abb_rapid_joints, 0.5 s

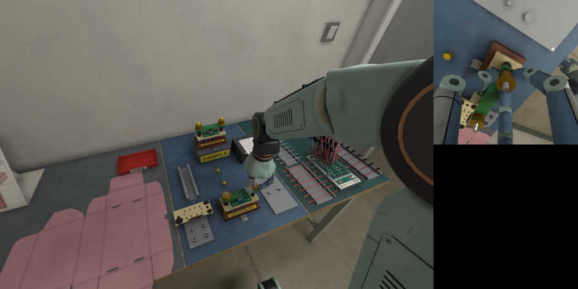R joints 10 0 121 3 48 167, 351 -61 107, 1 0 -100, -100 -1 -1, 23, tips 0 -19 146, 17 9 146, -18 9 146. Torso joints 153. Base. Camera 61 181 611, 70 -26 -66, -34 -94 0
MoveAbsJ [10.2,-0.3,120.9,3.0,47.7,167.3], vmax, fine, tool0;
g_MoveTo 22.8;
Set_thumb [0.0,-19.0,146.2];
Set_index [16.6,9.1,146.3];
Set_middle [-17.9,9.4,146.3];
Set_torso [153.2];
Set_base [0.0,0.0,0.0];

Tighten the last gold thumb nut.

MoveAbsJ [10.3,-0.3,120.8,3.0,48.0,137.7], vmax, fine, tool0;
g_MoveTo 29.7;
Set_thumb [0.0,-23.2,146.3];
Set_index [19.4,11.0,146.1];
Set_middle [-20.9,10.9,146.2];
Set_base [-0.1,0.1,0.0];
